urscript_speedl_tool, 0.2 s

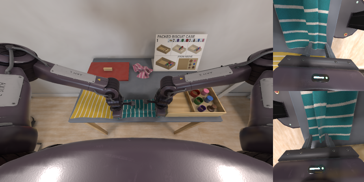R 140 608 229, 0 100 0, 2 0 100, 44. L -109 608 219, 0 100 0, -2 0 -100, 44. Base. Head 0 56. Camera 625, 0 83 56, 100 0 0

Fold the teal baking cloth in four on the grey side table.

speedl(in_tool([-0.001, -0.033, -0.001, 0.00, 0.00, 0.00]), a=5) # right
rq_move(154) # right
speedl(in_tool([-0.003, 0.035, -0.001, 0.00, 0.00, 0.00]), a=5) # left
rq_move(153) # left
set_base([0.000, 0.000, 0.00])
set_head([0.00, 0.00])
